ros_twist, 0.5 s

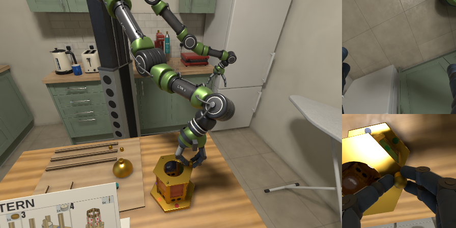R 547 -565 1021, 1 0 -100, 92 39 1, 8, tips 0 -14 145, 12 10 145, -12 12 146. L 568 399 953, 0 0 -100, -100 0 0, 126, tips 0 75 145, 12 -74 147, -12 -74 147. Base. Camera 601 -964 1484, -26 80 -54, 95 31 1

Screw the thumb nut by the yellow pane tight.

right_twist: {linear: {x: 0.000, y: -0.001, z: 0.000}, angular: {x: 0.01, y: -0.01, z: -0.08}}
right_gripper: {position: 0.016}
right_thumb: {thumb_x: 0.000, thumb_y: -0.016, thumb_z: 0.004}
right_index: {index_x: 0.000, index_y: 0.013, index_z: 0.003}
right_middle: {middle_x: 0.000, middle_y: 0.017, middle_z: 0.004}
left_twist: {linear: {x: 0.000, y: 0.000, z: 0.000}, angular: {x: 0.00, y: 0.00, z: 0.00}}
left_gripper: {position: 0.126}
left_thumb: {thumb_x: 0.000, thumb_y: 0.000, thumb_z: 0.000}
left_index: {index_x: 0.000, index_y: 0.000, index_z: 0.000}
left_middle: {middle_x: 0.000, middle_y: 0.000, middle_z: 0.000}
cmd_vel: {linear: {x: 0.000, y: 0.000}, angular: {z: 0.000}}
